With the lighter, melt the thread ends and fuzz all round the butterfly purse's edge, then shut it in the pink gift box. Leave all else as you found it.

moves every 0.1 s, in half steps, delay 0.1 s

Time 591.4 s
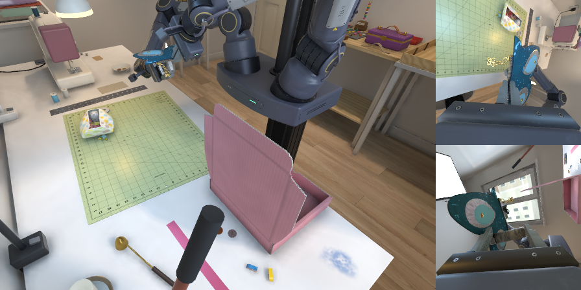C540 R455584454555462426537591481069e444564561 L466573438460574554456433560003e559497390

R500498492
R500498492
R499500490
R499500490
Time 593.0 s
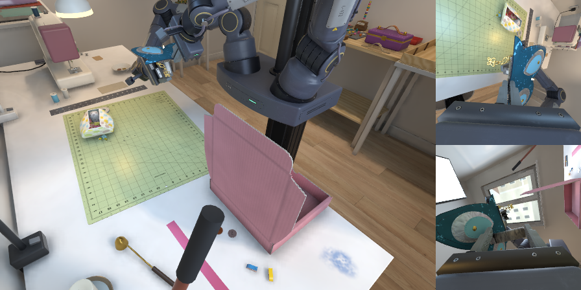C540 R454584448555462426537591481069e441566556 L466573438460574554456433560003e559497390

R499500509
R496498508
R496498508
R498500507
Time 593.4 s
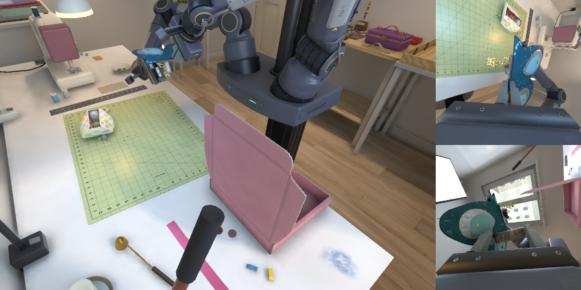C540 R453584450555462426537591481069e442565557 L466573438460574554456433560003e559497390

R496500508
R496498508
R496498508
R495498506
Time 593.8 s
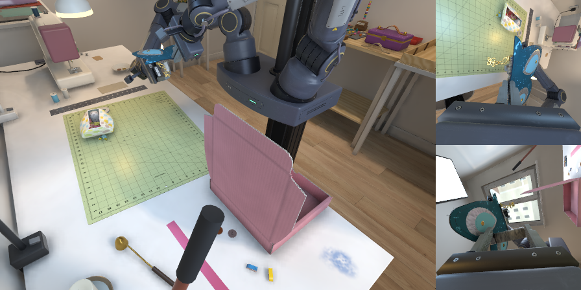C540 R452584451555462426537591481069e442565558 L466573438460574554456433560003e559497390

R495500506
R495500504
R495498504
R495498504
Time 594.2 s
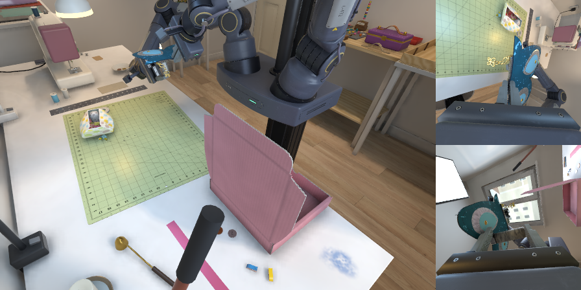C540 R450584452555462426537591482069e442565558 L466573438460574554456433560003e559497390

R495498504
R496500501
R496500501
R496498501
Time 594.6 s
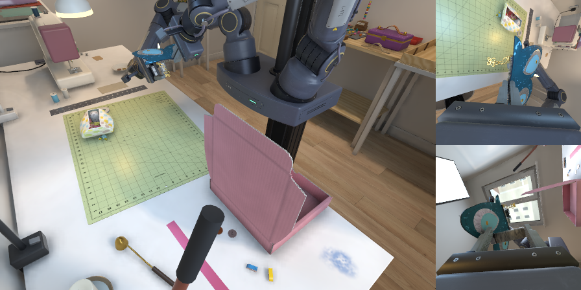C540 R449584453555462426537591481069e442565558 L466573438460574554456433560003e559497390

R497498503
R497498503
R496500501
R496500501
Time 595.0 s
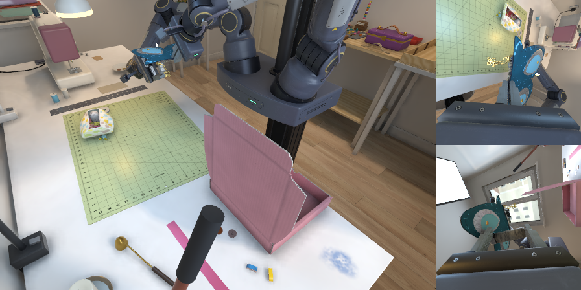C540 R447585454555462426537591481069e442565558 L466573438460574554456433560003e559497390

R496498501
R496498501
R494498500
R494500500
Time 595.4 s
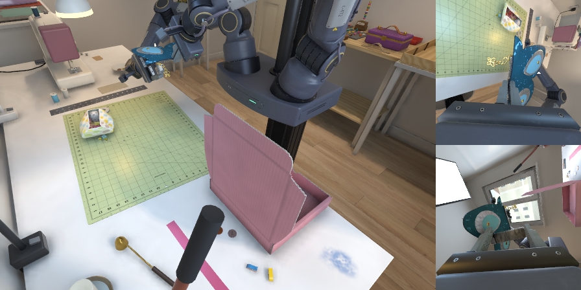C540 R446585454555462426537591481069e442565557 L466573438460574554456433560003e559497390

R496500501
R500498506
R504498511
hold
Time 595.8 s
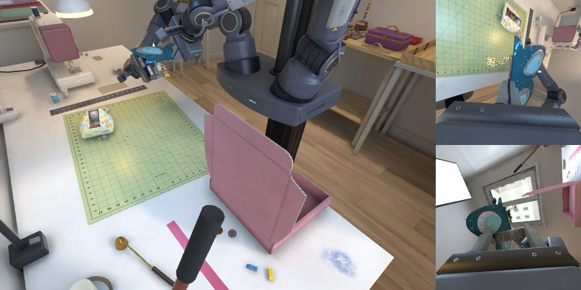C540 R445585455555462426537591481069e442565557 L466573438460574554456433560003e559497390

hold
hold
hold
hold
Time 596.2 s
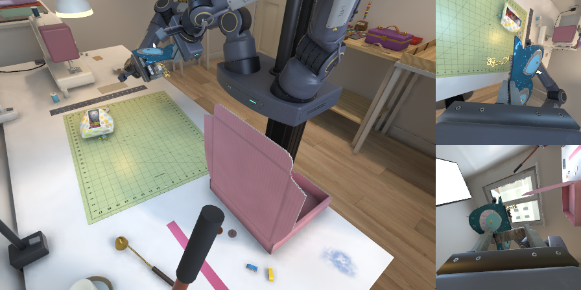C540 R445585455555462426537591481069e442565558 L466573438460574554456433560003e559497390

hold
R505498494
R507498489
R504498492
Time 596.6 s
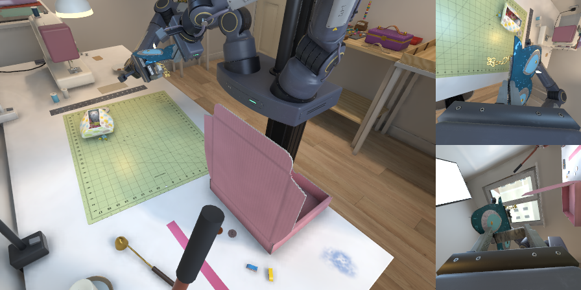C540 R445585455555462426537591481069e442565558 L466573438460574554456433560003e559497390

R497498499
R494498502
R494498502
R496500499
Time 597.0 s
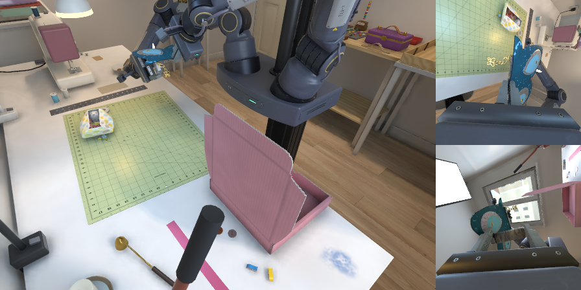C540 R444585454555462426537591481069e442565557 L466573438460574554456433560003e559497390

R496500499
R496498499
R496498499
R496498499
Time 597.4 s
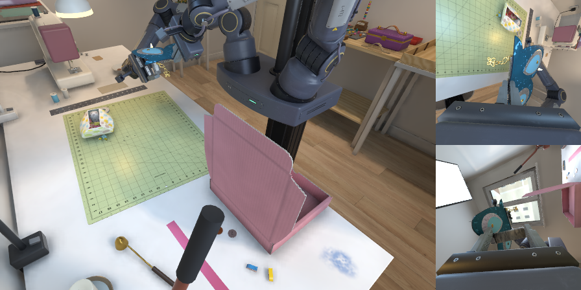C540 R442585454555462426537591482069e442565556 L466573438460574554456433560003e559497390

R494500502
R494500502
R496500499
R496498499
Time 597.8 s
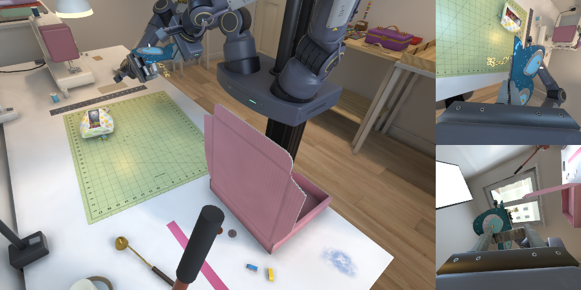C540 R441585454555462426537591481069e441566556 L466573438460574554456433560003e559497390

R496498499
R494498500
R496500499
R496500499
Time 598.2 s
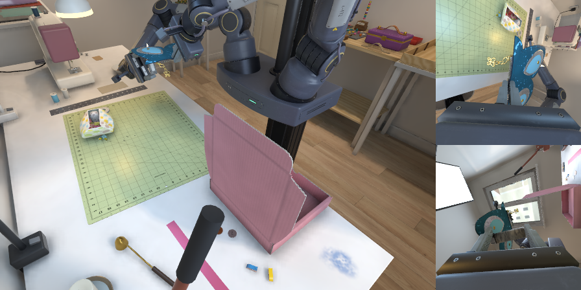C540 R439585454555462426537591481069e441566555 L466573438460574554456433560003e559497390

R496498499
R494498500
R496498499
R496500499
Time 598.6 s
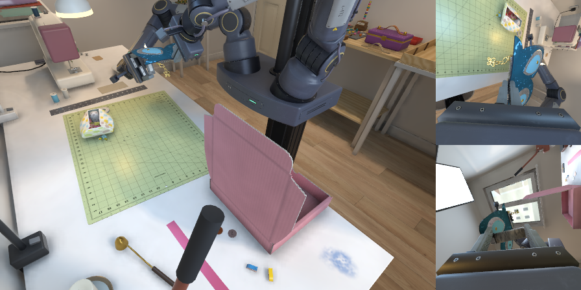C540 R437585454555462426537591481069e441566554 L466573438460574554456433560003e559497390

R496500499
R496500499
R496498499
R496498499
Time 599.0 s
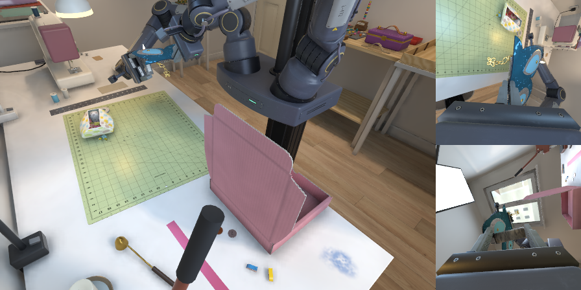C540 R436586454555462426537591481069e440567554 L466573438460574554456433560003e559497390

R495498497
R495500497
R496500499
R496500499
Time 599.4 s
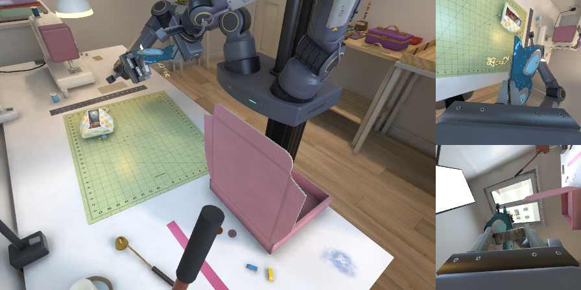C540 R434586454555462426537591481069e440567553 L466573438460574554456433560003e559497390

R496498499
R495498497
R495498497
R495500497
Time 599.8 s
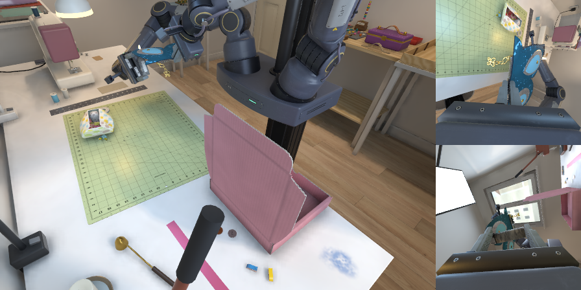C540 R432586453555462426537591481069e439567552 L466573438460574554456433560003e559497390

R495500497
R495498497
R497498499
R497498497
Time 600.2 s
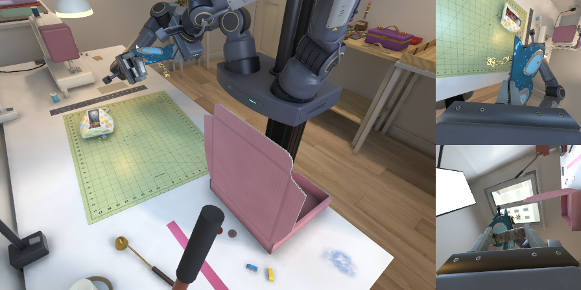C540 R431586453555462426537591481069e439568550 L466573438460574554456433560003e559497390

R497500497
R497500497
R496500495
R496498495
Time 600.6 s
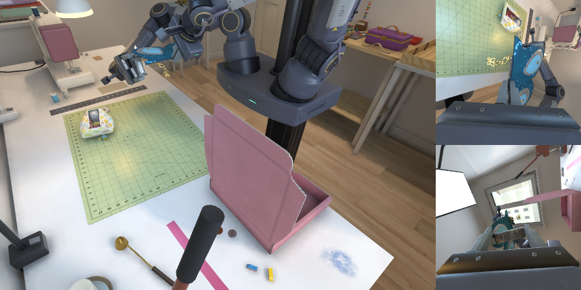C540 R429586452555462426537591481069e439568549 L466573438460574554456433560003e559497390

R496498495
R498498494
R498498494
R498498494
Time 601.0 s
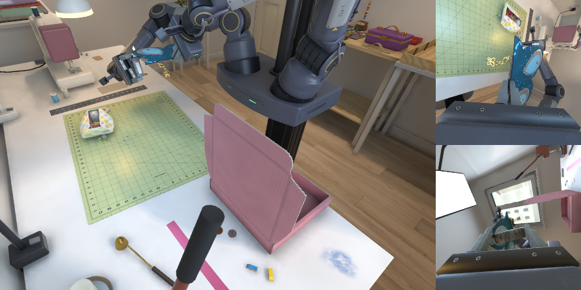C540 R428586451555462426537591481069e438569548 L466573438460574554456433560003e559497390

R500500494
R501500496
R501498496
R500498494
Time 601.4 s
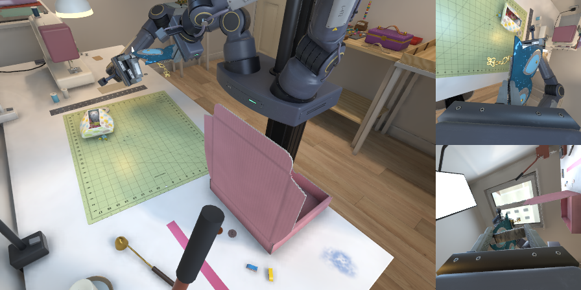C540 R427587450555462426537591481069e438569547 L466573438460574554456433560003e559497390

R500498494
R502498493
R501498491
R503498491
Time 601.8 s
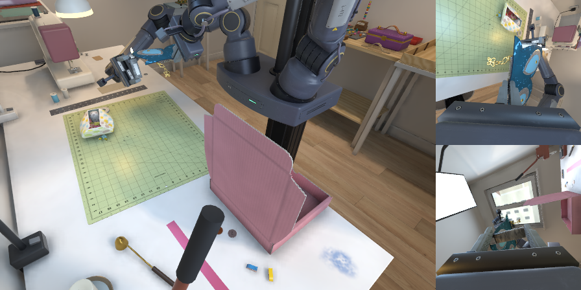C540 R427587449555462426537591481069e437570546 L466573438460574554456433560003e559497390

R504498492
R504498492
R504498492
R504496492
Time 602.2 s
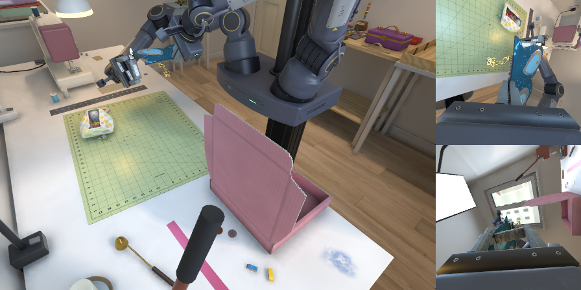C540 R427587447555462426537591481069e437570544 L466573438460574554456433560003e559497390

R505496494
R506498494
R506498494
R506498492
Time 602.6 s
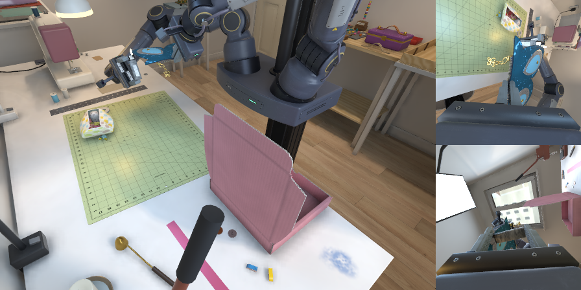C540 R427586445555462426537591481069e437570543 L466573438460574554456433560003e559497390

R506498492
R506498494
R506498494
R506496494
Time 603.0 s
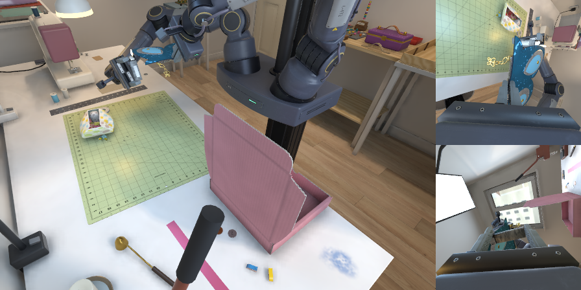C540 R428586444555462426537591481069e436570543 L466573438460574554456433560003e559497390

R506496494
R506498494
R506498494
R506498494
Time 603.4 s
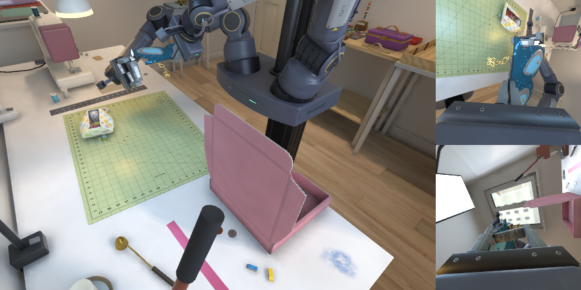C540 R429586442555462426537591481069e436570542 L466573438460574554456433560003e559497390

R508498493
R508498491
R506496492
R506496494
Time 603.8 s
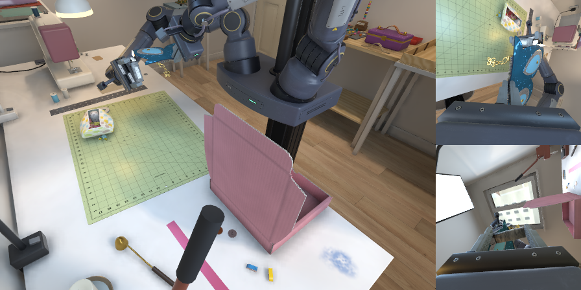C540 R430586441555462426537591481069e436570541 L466573438460574554456433560003e559497390

R506496494
R502498493
R496500493
hold
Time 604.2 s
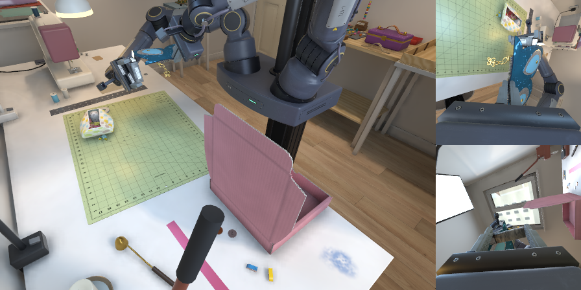C540 R431586439555462426537591481069e436570541 L466573438460574554456433560003e559497390

hold
hold
hold
R506496505
R509496510
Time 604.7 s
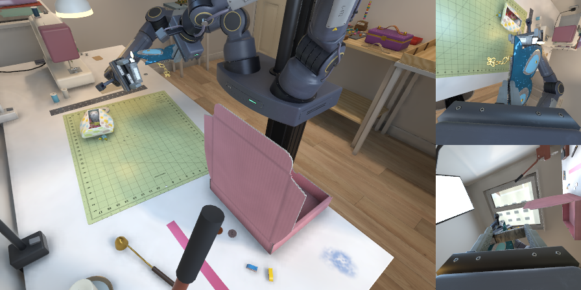C540 R430586439555462426537591481069e436571540 L466573438460574554456433560003e559497390

R508496506
R508498498
R508498493
R508498493
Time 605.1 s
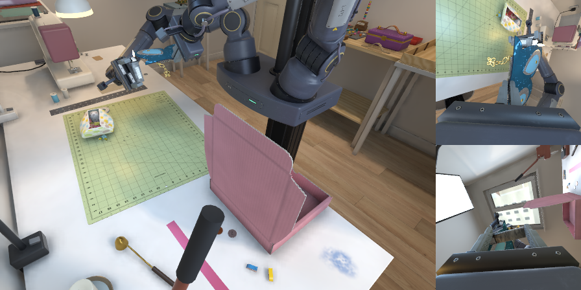C540 R431586440555462426537591481069e436570541 L466573438460574554456433560003e559497390

R508498491
R508498491
R508496493
R508496493
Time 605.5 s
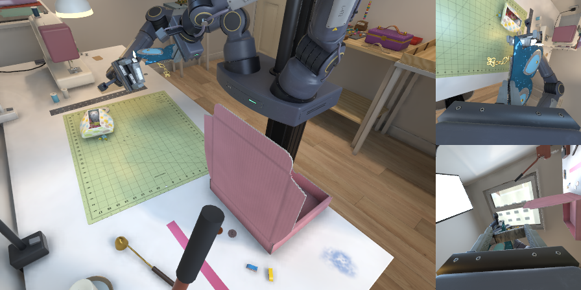C540 R432586438555462426537591481069e436570540 L466573438460574554456433560003e559497390

R508498493
R508498493
R508496493
R508496493
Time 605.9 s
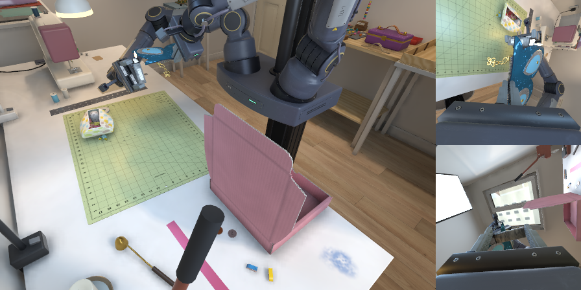C540 R434585436555462426537591481069e436570540 L466573438460574554456433560003e559497390

R508498493
R508498493
R510498493
R510496493
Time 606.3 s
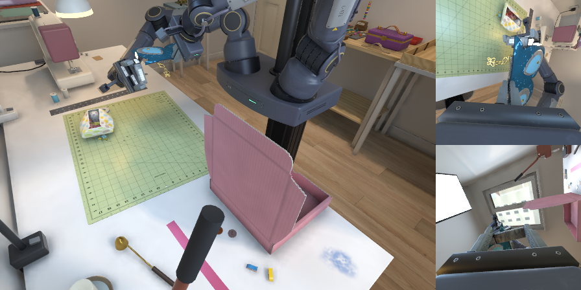C540 R435585435555462426537591481069e435570539 L466573438460574554456433560003e559497390

R508496493
R508498493
R509498495
R509498495
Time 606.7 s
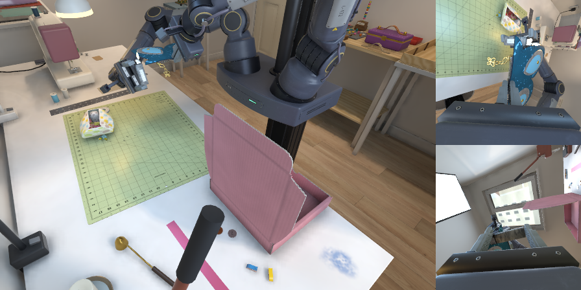C540 R436585433555462426537591481069e435570538 L466573438460574554456433560003e559497390

R507498496
R507498496
R507498496
R507496496
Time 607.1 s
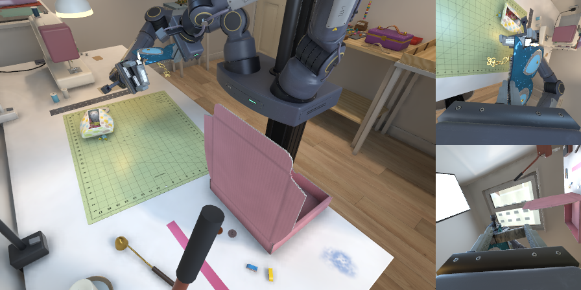C540 R437585432555462426537591481069e435570538 L466573438460574554456433560003e559497390

R507496496
R509498495
R510498493
R510498493
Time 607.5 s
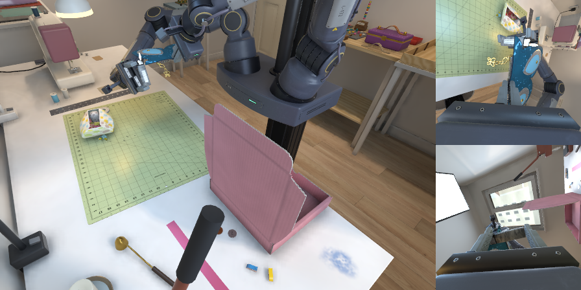C540 R438585431555462426537591481069e435570538 L466573438460574554456433560003e559497390

R510496493
R512496492
R512498492
R511498495
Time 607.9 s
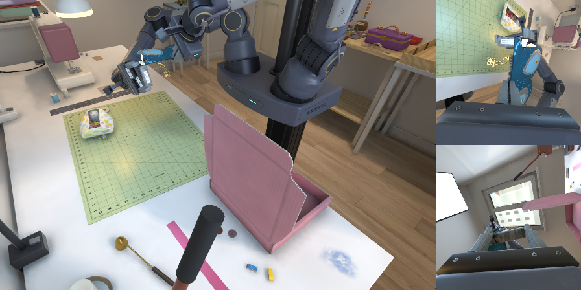C540 R441584429555462426537591481069e435570537 L466573438460574554456433560003e559497390

R511498495
R512498492
R512498492
R511496495
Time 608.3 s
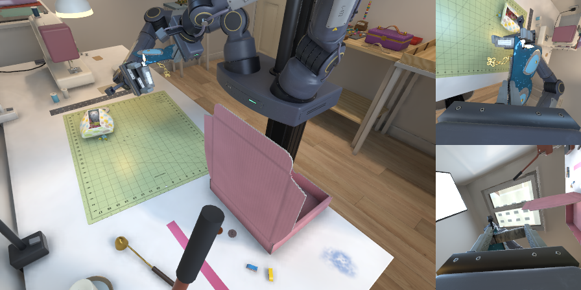C540 R443584427555462426537591481069e435570536 L466573438460574554456433560003e559497390

R511496495
R511498495e499506498
R511498495e499506498
R509498495e501506497 L503498501
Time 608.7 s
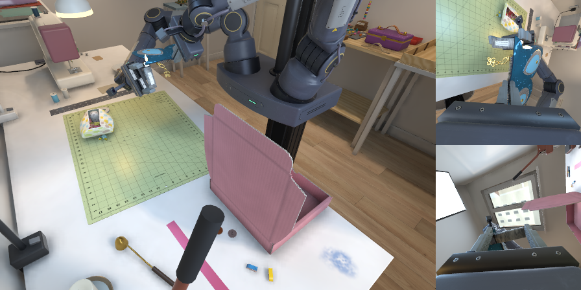C540 R444584426555462426537591481069e435571536 L466573438460574554456433560003e559497391

R509498495
R507500496
R505500494
R500496492
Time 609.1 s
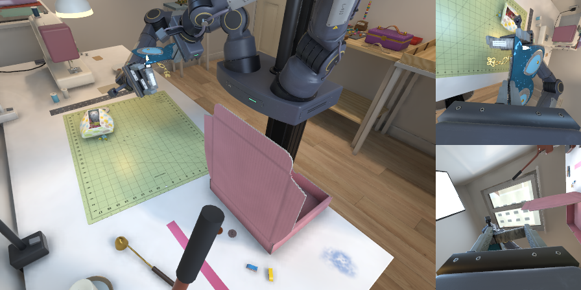C540 R446584425555462426537591481069e435572536 L466573438460574554456433560003e559496390

R497498490
R499498490
R499498490
R499498490500502500500
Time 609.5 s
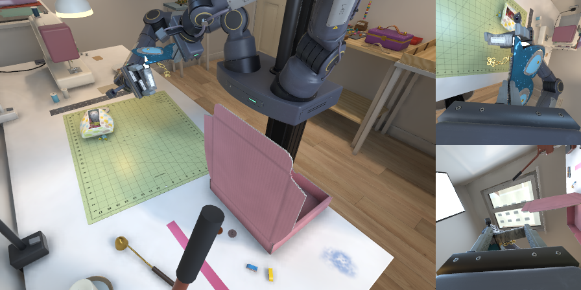C540 R445584423555462426537591481069e435572534 L466573438460574554456433560003e559496390

R500500494
R503500495
R502500493
R502498493
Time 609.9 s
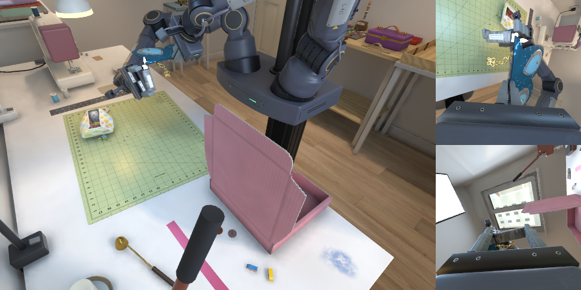C540 R444584421555462425537591481069e434572532 L466573438460574554456433560003e559496390

R503498495
R503498495
R504500492
R504500492
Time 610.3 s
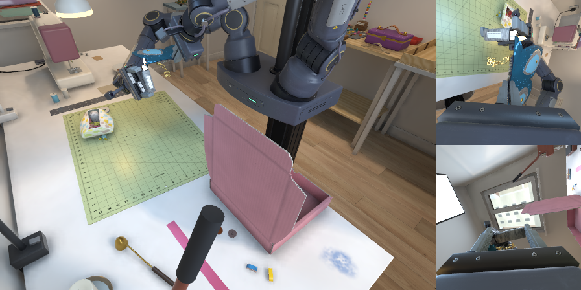C540 R444584420555462425537591481069e434573531 L466573438460574554456433560003e559496390

R504500492
R503502491
R497508490
R492514494
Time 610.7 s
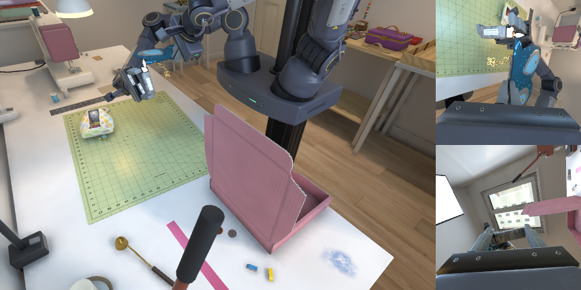C540 R445585417555462425537591481069e434573529 L466573438460574554456433560003e559496390

R495512497
hold
hold
hold
hold
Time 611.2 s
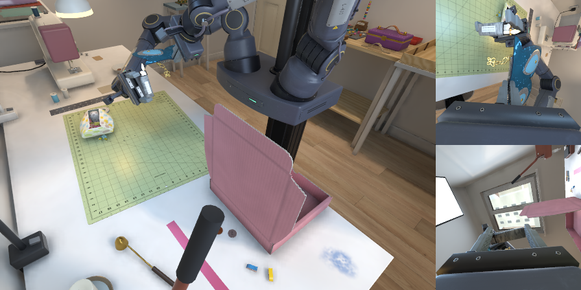C540 R443587417555462425537591481069e434575528 L466573438460574554456433560003e559496390

hold
R501496502
hold
R500498500
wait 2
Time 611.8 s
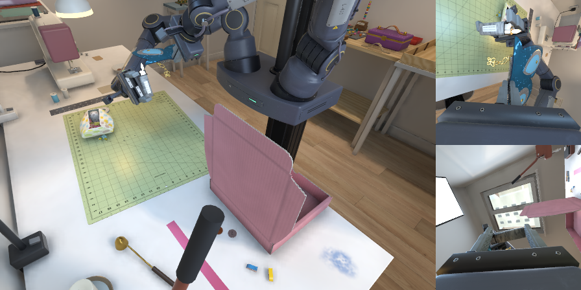C540 R443587417555462425537591481069e434575528 L466573438460574554456433560003e559496390

hold
hold
hold
R501514502503500501500
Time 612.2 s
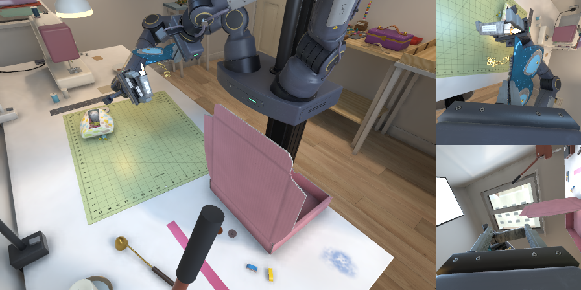C540 R443587417555462425537591481069e434575527 L466573438460574554456433560003e559496390

R497532503505500503500
R495552512508500506500
R496566526511500509500
R500560552511500509500
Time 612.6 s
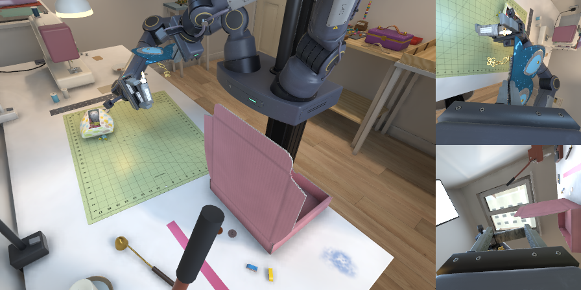C540 R442596419556468424534593486069e434576527 L466573438460574554456433560003e559496390

R504546574511498509500
R507538588514498510500
R508532592514500510500
R508532594511500509500
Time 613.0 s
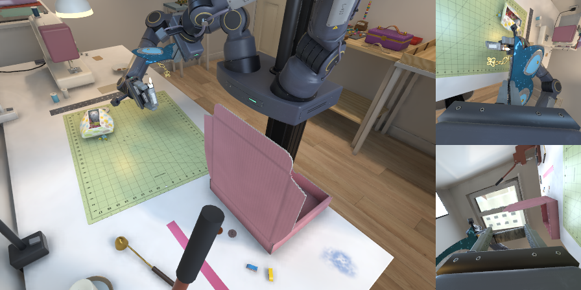C540 R442606435558479421527596495069e436574538 L466573438460574554456433560003e559496390

R509534596511498509500
R508532592511498509500
R508530592511500509500
R508532594511500509500
